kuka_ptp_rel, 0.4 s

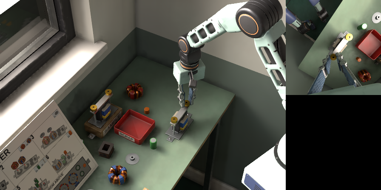R joints -20 30 -15 112 12 39 14, 477 60 868, 1 1 -100, 30 95 1, 22. Torso joints 328. Camera -369 867 2120, 56 -40 -72, -61 -80 -3

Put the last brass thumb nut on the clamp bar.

PTP_REL {A1 -8.65, A2 1.87, A3 -10.65, A4 -0.20, A5 8.53, A6 1.71, A7 38.30}
GRIP(13.6)
